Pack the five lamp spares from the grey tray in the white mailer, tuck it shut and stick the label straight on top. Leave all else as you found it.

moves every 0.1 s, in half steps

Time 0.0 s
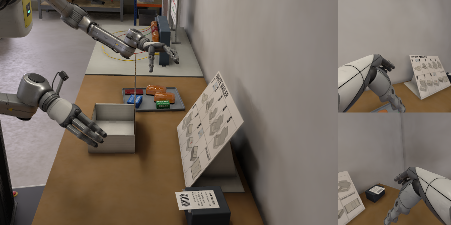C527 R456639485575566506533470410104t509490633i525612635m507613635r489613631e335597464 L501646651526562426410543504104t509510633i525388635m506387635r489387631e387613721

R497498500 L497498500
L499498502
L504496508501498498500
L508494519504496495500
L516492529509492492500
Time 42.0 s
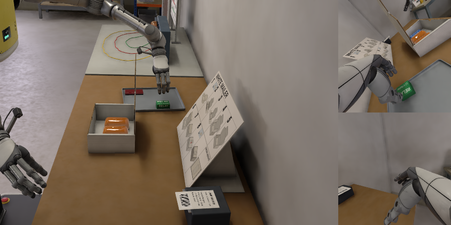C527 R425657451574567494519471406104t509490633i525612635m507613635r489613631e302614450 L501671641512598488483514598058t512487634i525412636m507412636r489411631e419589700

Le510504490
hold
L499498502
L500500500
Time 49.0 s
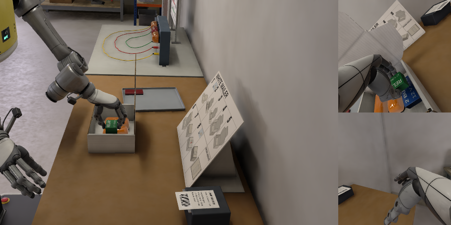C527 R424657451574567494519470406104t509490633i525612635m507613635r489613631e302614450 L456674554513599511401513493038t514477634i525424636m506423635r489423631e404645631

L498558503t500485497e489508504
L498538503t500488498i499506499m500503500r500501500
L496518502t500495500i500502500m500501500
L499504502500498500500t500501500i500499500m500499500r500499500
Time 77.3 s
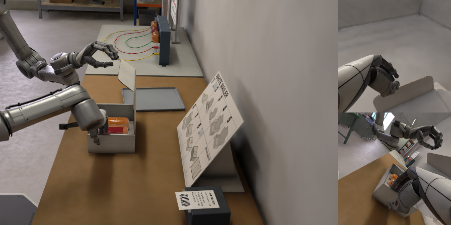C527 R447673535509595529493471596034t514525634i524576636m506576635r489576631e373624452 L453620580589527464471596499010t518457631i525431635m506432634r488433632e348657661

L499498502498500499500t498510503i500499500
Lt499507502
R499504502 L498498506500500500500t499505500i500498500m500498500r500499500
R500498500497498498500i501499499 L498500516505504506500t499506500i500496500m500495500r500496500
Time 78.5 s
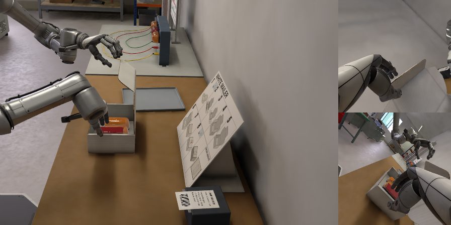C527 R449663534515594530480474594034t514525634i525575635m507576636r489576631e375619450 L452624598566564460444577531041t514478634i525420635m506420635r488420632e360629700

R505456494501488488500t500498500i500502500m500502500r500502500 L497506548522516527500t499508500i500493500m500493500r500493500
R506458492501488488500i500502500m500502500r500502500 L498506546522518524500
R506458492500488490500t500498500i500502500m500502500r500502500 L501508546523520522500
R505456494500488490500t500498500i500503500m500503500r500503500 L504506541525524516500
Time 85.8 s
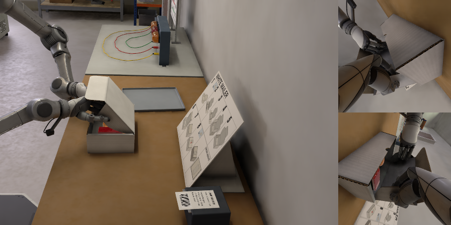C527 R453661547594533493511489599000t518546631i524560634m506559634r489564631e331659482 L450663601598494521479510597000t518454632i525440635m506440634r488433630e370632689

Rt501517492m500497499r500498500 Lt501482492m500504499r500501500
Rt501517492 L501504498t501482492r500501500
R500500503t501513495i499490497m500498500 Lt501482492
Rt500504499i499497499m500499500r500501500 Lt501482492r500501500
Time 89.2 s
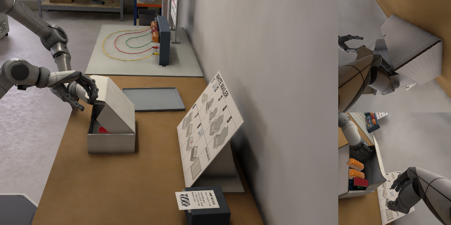C527 R440635528561579493556463574037t514524634i524577635m507577635r489578631e338655476 L451664601597493522479509597000t518454632i523440635m506440634r489441631e370633688

R516456552522516524500t500499500i500501500m500501500r500501500 Lt501480491
R512468557522516524500t499496500i500504500m500504500r500504500 Lt501480491
R510480563522516524500t500499500i500501500m500501500r500501500 Lt501480491
R507490568522516524500t499495500i500505500m500504500r500504500 Lt501480491
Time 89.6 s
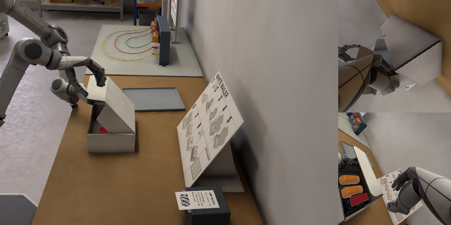C527 R443628540545590501571464560043t514521634i524581635m507581635r489581631e357657490 L451664601597493522479509597000t518454632i523440635m506440634r489441631e370633688

R506496572522516524500t500499500i500501500m500501500r500501500 Lt501480491
R505500574522516524500t499496500i500504500m500504500r500504500e542498577 Lt501480491i499514494
R505502576524516525500t500499500i500501500m500501500r500501500e541490548 Lt501480491
R505502574524516525500t499496500i500504500m500504500r500504500e545484524 Lt501480491r500501500
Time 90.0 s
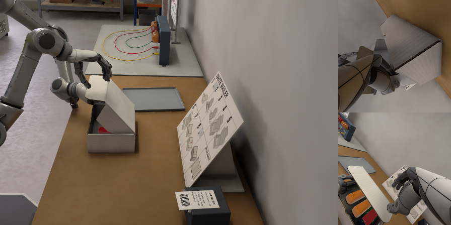C527 R444629557528595513584469544050t513518634i525584635m507584635r489584631e367656505 L451664601597494522479509597000t518454632i523440635m506440634r489440631e370633688

R504502571522516524500t500499500i500501500m500501500r500501500e544482515 Lt501480491
R504504571523516522500t499496500i500504500m500504500r500504500e539482514 Lt501480491
R504508571522514521500t500499500i500501500m500501500r500501500e534482511 Lt501480491
R502516561517510518500t499496500i500504500m500504500r500504500e525486504 Lt501480491
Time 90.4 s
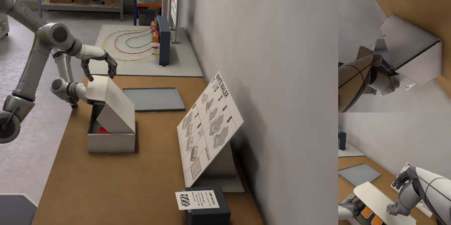C527 R444630572515596525592478531055t513515634i525587635m507587635r489587631e376652509 L451664601597493522479509597000t518454632i523440635m506440634r488440631e370633688

R498522549510506510500r500503500e512492497 Lt501480491
R497532538r500503500e498502496 Lt501480491
R497538528503500500500e490504490 Lt500484493i499510496m500503499
R498538516503500500500t500499500e485506486 Lt500495498i500504499m500501500r500501500
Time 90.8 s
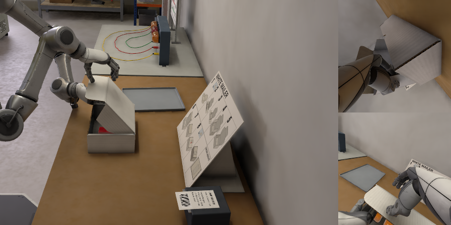C527 R444637583509595530595483526061t512512634i525590635m507590635r488591631e376652508 L450664601597494522479509597000t518454632i523440635m506440635r488440631e370633688

R499534504e484508488 Lt500501500i500499500m500499500r500499500
R498522499
Li500499500m500499500r500498500
Lt500500499i500499500m500498500r500498500
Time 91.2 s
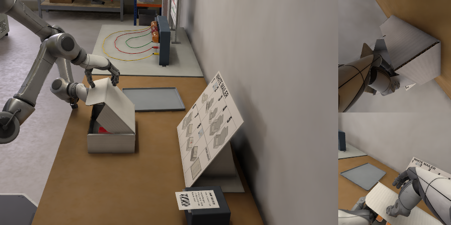C527 R444642584509595530595483526062t512512634i525590635m507590635r488591631e374653506 L451664601597494522479509597001t517457633i524439635m506439635r488439631e370633688

L497498498t500502500i500497500m500496500r500497500
L481498496t499507500i500494500m500494500r500493500
L461498496t499508501i501494500m500494500r500493500e486506505
L432498494t499508501m500496501e473510510
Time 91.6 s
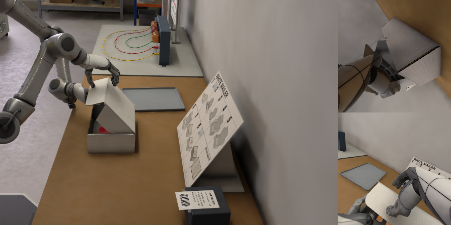C527 R444642584509595530595483526062t512512634i525590635m507590635r488591631e374653506 L447664600597494521479509597015t516465633i524434635m506433635r488433631e368633689

L412498494499500502500t499506501i501498501e460516513
Rt500499499 L418494503494500508500e457510520
L435490514490500517500t500500501i500499500e463498530
L460486523485500524500t500498500e474482538
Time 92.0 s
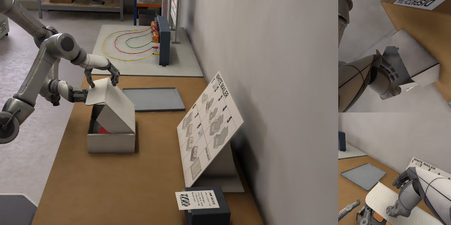C527 R444642584509595530595482526062t512512633i525590635m507590635r488591631e374653506 L430663601598502521479511597022t515470634i525432636m506431636r488431631e359635694

Rt500499500 L481482528483500530500
L490480533482500531500
L492482534482502531500t500499500
Rt500500501 L493480532480502530500
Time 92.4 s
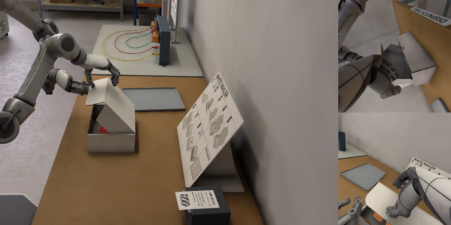C527 R444642584509595530595483526063t512511633i525590635m507590635r488591631e374653506 L427661608594527519476519595020t516468634i525431635m506431636r488431631e355628704

L496478529479500532500
L501480526480500533500e504448538
L508478523482502531500
L516476519482502531500
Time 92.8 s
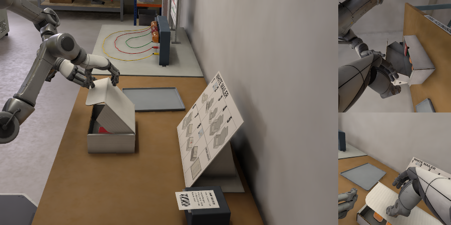C527 R444642584509595530595483526062t512511634i525590635m507590635r488591631e374653506 L427658613586549513471526592020t516467634i525431635m506431636r488431631e355617712

L519474514480500533500
Rt500501500 L524472511480500533500
L530472507482502531500
L531472506482502531500
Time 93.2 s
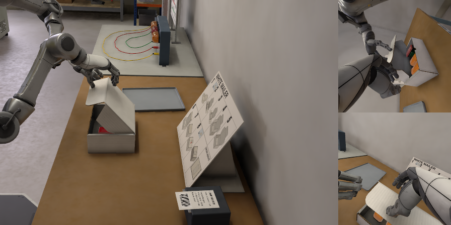C527 R444642584509595530595483526062t512511634i525590635m507590635r488591631e374653506 L431654616572569504465531588020t516467634i525431635m506431636r488431631e359605717

L531474508480500533500
L531474508480500533500
L532474507482502531500
L536476505482502531500
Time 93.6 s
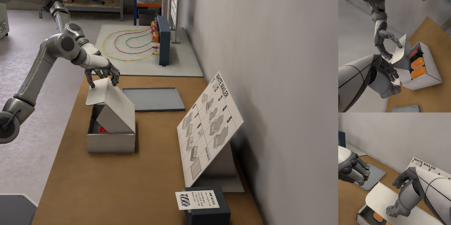C527 R444642584509595530595483526062t512511634i525590635m507590635r488591631e374653506 L439649618551586491457535583020t516467634i525431635m506431636r488431631e364592719

L542480504482504534500
L550482500485506534500
Rt500501499 L562488494487510530500
L578502483491514526500
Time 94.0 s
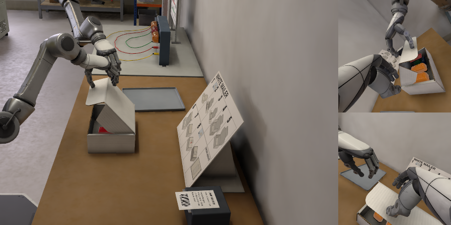C527 R444642584509595530595483526062t512511634i525590635m507590635r488591631e374653506 L449647618528593478453533581020t516467634i525431635m506431636r488431631e375578715

L587512478498518519500
L558508483501512508500
L519500494500504503500
L494498501
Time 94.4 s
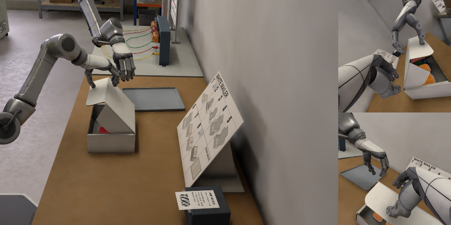C527 R445642584509595530595483526062t512511633i525590635m507590635r488591631e374653506 L461649615517595474457531585020t516467634i525431635m506431636r488431631e389568705

Rt500501501
hold
Rt500500501
R501500496 L501500496
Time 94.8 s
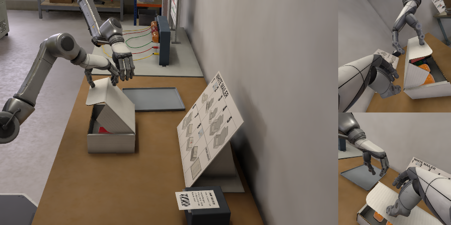C527 R444642584509595530595483526061t512512634i525590635m507590635r488591631e374653506 L461648615517595474457531585020t516467634i525431635m506431636r488431631e389568705

R501500496 L500500493
R501500496
hold
hold
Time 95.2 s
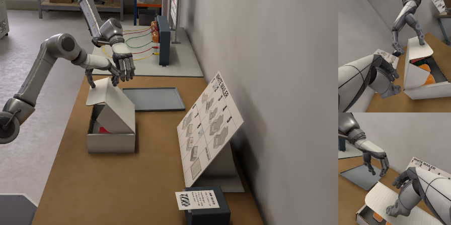C527 R445642584509595530595483526062t512512634i525590635m507590635r488591631e374653506 L461649614517595474457531585020t516467634i525431635m506431636r488431631e389568705

L536518482506512499500
L575536464511522498500e585492404
R501502496 L587548448514528498500
Rt500500499 L573558442512530497500
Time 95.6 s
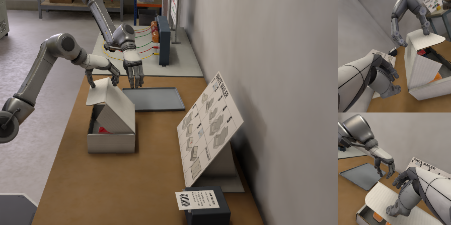C527 R445642584509595530595483526062t512512634i525590635m507590635r488591631e373652506 L474656608514596478469526592020t516467634i525431635m506431636r488431631e403568688

L551562436512528497500
L531562436512526497500
L515552446510520497500
L503536462507512498500
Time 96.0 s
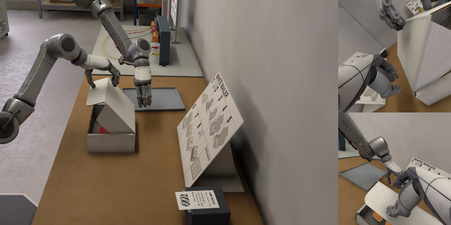C527 R445642583509595530595483526061t512512633i525590635m507590635r488591631e373652506 L482669595511598483489519598020t516467634i525431635m506431636r488431631e414576665

L498518483
L498504496501502498500
Rt500499501
hold
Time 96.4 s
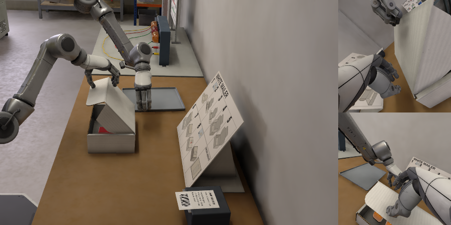C527 R445642583509595530595483526062t512512634i525590635m507590635r488591631e373652506 L482672593511598484491517598020t516467634i525431635m506431636r488431631e414579662

hold
hold
L496496502
Rt500499500
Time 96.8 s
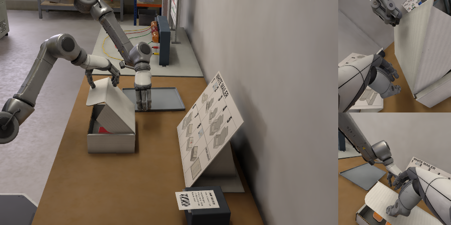C527 R445642583509595530595483526062t512512634i525590635m507590635r488591631e373652506 L482672593512598484491517598020t516467634i525431635m506431636r488431631e414578662

hold
hold
L496512499
L493524500
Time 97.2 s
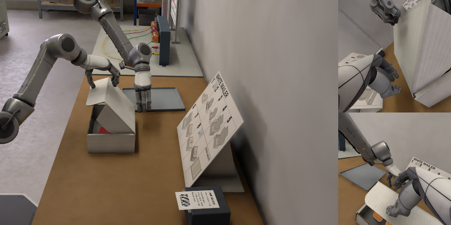C527 R445642583509595530595483526062t512512634i525590635m507590635r488591631e373652506 L482673594512598484491517598020t516467634i525431635m506431636r488431631e414579662

L491534498
R498500499 L488534499
R503512500t500499499 L484526498
R507524500t500500499i500498500m500498500r500498500 L484514498
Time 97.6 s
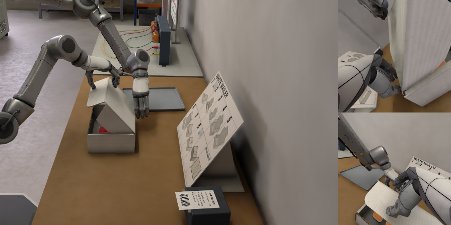C527 R445644584509595530595483526063t512511634i525590635m507590635r488591631e373653506 L480680593512598484491517598020t516467634i525431635m506431636r488431631e413585662

R513532500t500502500i500499500m500499500 L488506499
R514532498500500497500t500508500i500495500m499497500r500494500
R510530497500500493500t501517499i500491499m499495499
R504528495501500488500t501516498r500495500 Li501500501
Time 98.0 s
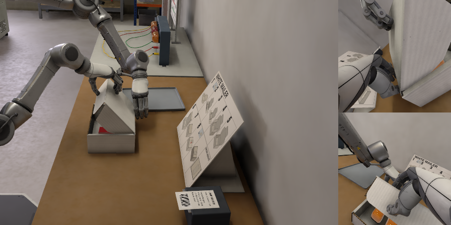C527 R448650583512595530594480526050t513518634i525583635m506585635r488585631e370654504 L479680593512598484491518598020t516467634i524431635m506431636r488431631e413585662

R489530494503500480500t500506500i500499500m500499500
R478536496504502471500t499500500m500502500
R471540496505500464500t499499500m500501500 Li501501500
R471542496503500462500t499499500m500501500
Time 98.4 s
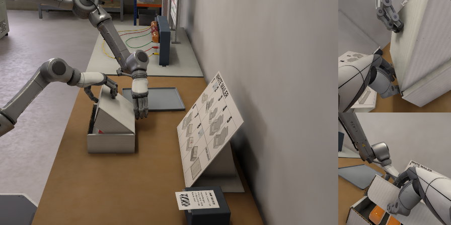C527 R445656583529590532589463525051t513518633i525584635m506586635r489583631e355659501 L479680593512598484491518598020t516467634i525431636m506431636r488431631e413585662

R474546498503500462500t500505500i500495500m500496500r500498500e402528494
R476546499505500464500t500505500r500496500
R481540498504500468500t500506500 Li501501499
R486534499502498474500t500506499r500499500e434508515 Li501501499
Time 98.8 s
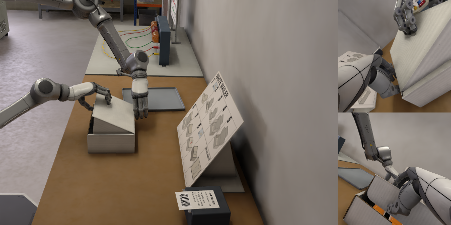C527 R441664582550579534577441523050t513517634i525583635m506584635r489581632e335664502 L479680593512598484491517598020t516467634i525431636m506431636r488431631e413585662

R490522500502498484500t500506499r500499500e465504506
Rt500506499e490502503 Li500501500
Rt500506499
Rt500506500
Rt500505500i500497500m500499500
R497500500497500500500t500502500i500499500m500499500
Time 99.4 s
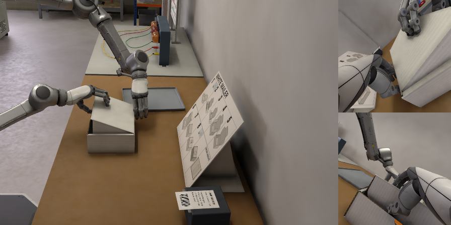C527 R440667582556575535573435524049t513517634i525583635m506583635r489581632e330664502 L479680593512598484491517598019t516467634i525432635m506431636r488431631e413585662

R497502500493500500500t500500499i500501500m500501500r500501500
R497502500491498498500t500499500 Li500499500
R494502501491498498500
R493502500490498500500
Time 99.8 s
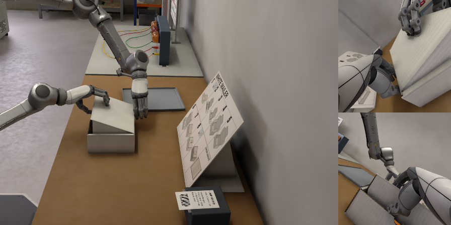C527 R439667582556577531572436527052t513517633i525586636m506585635r488582632e331664501 L479680593511598484491517598020t516467634i525431635m506431636r488431631e413585662

R491504498489498502500t500497500i501500500m500501500r500502500 L496498499
R490504497487498508500t499493500i500503500m500505500r500506500
R490504497485498514500t499494500i500501500m500502500r500504500
R488502496483498522500t498490500i500503500m500505500r500506500
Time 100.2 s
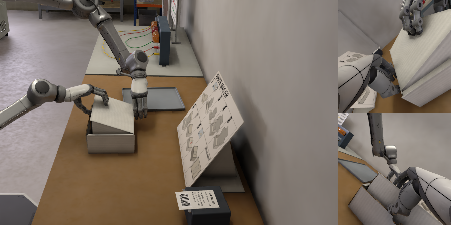C527 R438668582552582525575443533056t513517633i525590636m506589635r488587632e336663498 L479680593512598484491517598020t516467634i525431635m506431636r488431631e413585662

R486506495482498531500i500499500m500501500r500503500
R484518495484498535500t498486500i500502500m500504500r500506500
R482528497484500531500t497482500i500505500m501506500r500507500e547490498
R487526498491500518500t498491500i500509500m501510500r500510500
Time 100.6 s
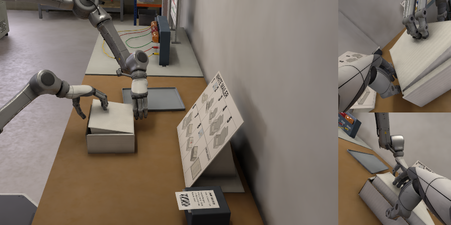C527 R434672580532594515585465539075t511504633i525595635m506595635r488593632e346661496 L479681593512598484491517598020t516467634i525431635m506431636r488431631e413585662

R490524500496500509500t499497500i500509499m501510500r500508500
R494520501t500502500i499507499m500508500
R497516500
Ri500499500m500501500
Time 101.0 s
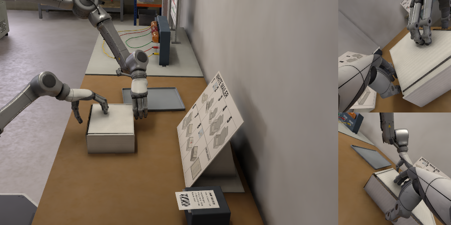C527 R433676580529595513586469540088t511501633i524605635m507606635r488601632e346661496 L479680593512598484491517598020t516467634i525431635m506431636r488431631e413585662

Ri500496501m500499501
Rm500498501
Rm500497501
hold
R496496499m500496500 L499494502
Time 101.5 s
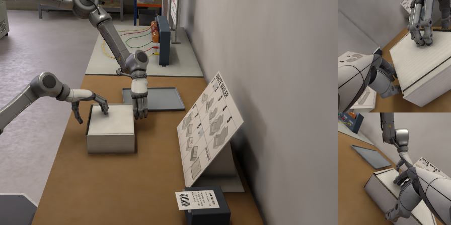C527 R433676580529595513586468540085t511502633i524602635m507605635r488601632e346661496 L479680593512598484491517598020t516467634i525431635m506431636r488431631e413585662

R491480498i501498500m500496500 L502482504
R488454499m500496500 L504462505
R486422499i501500500 L507438510
R486402499i500501500 L509418512
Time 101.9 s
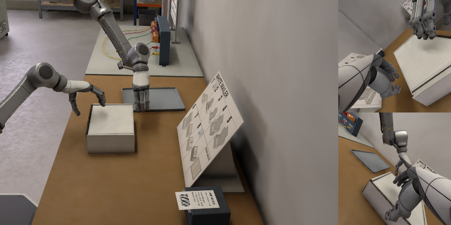C527 R430664580528595513586469540082t511502633i525600636m507600635r488601632e348661497 L481671595512598484491517598020t516467634i525431635m506431636r488431631e414579664

R490394500m500501500e558488519 L507408510
R494404501m500501500e564486521 L504408505
R499428502e552488521 L500410503
R499454502 L497420500
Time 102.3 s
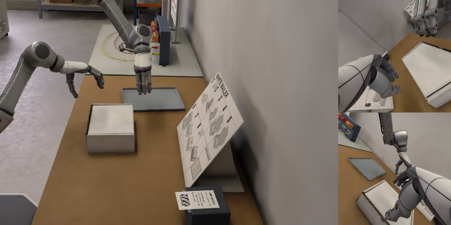C527 R430648580528595513586469540083t511502633i525601636m507601635r488601632e358659501 L482654596512598484491517598020t516467634i525431635m506431636r488431631e413563668

R498476499 L497440498
L498464499
R498498499 L498484499
hold
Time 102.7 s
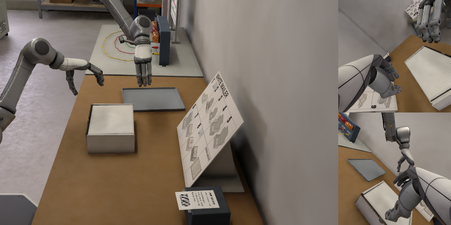C527 R430645580528595513586469540083t511502633i525601636m507601635r488601632e360658502 L482645596512598484491517598020t516467634i525431635m506431636r488431631e413557669

hold
hold
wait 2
R496498502 L496498499
hold
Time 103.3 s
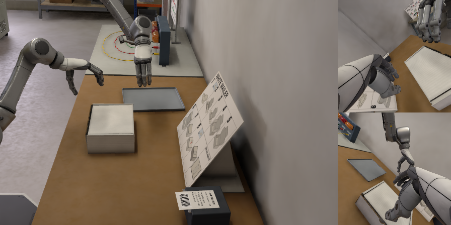C527 R430645580528595513586469540083t511502633i525601636m507601635r488601632e360658502 L481645596512598484491517598020t516467634i525431635m506431636r488431631e413557669

hold
R497498500
R497504500e503504500 L498504499e504506491
R498516499e503518500 L498518499e504520491
R497534498e501534498 L497534498e502538494
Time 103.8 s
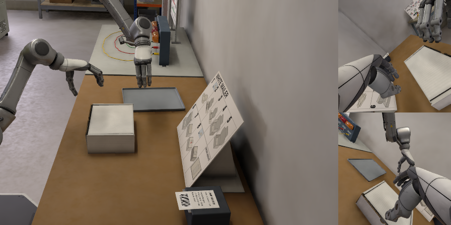C527 R429647580528595513586469540083t511502633i525601636m507601635r488601632e360660502 L482647596512598484491517598020t516467634i525431635m506431636r488431631e413558668

R498546499e500542497 L497546498e502550497
R498550499e495544496 L498550499e504554495
R498546499e498542499 L497544500e504550495
R497542500e503542500 L496540499e502548497
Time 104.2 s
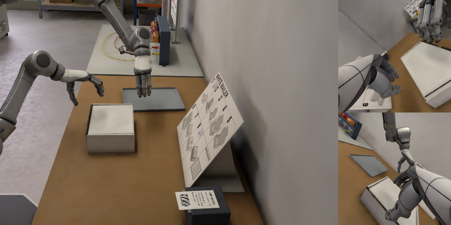C527 R429657580528595513586469540083t511502633i525601636m507601635r488601632e359669502 L482657596512598484491517598020t516467634i525431635m506431636r488431631e413568668

R497538500e504540501 L498538499e502546497
R498534499e506540502 L498534499e501542496
R498522499e512534504 L498522499e501530496
Re510516503
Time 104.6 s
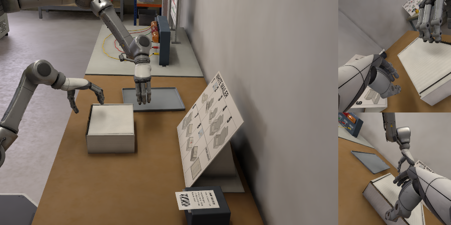C527 R429665580528595513586469540083t511502633i525601636m507601635r488601632e360678502 L482665596512598484491517598020t516467634i525431635m506431636r488431631e413576668

hold
hold
hold
hold
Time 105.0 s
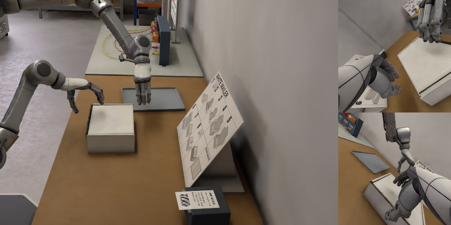C527 R429665580528595513586469540083t511502633i525601636m507601635r488601632e360678502 L481665596512598484491517598020t516467634i525431635m506431636r488431631e413576668

R508498483 L486496509502496501500
R515498464501502498500 L470490523503494502500
R525498436501504496500 L451482538506490505500
R535496414502506494500 L433478552510486507500
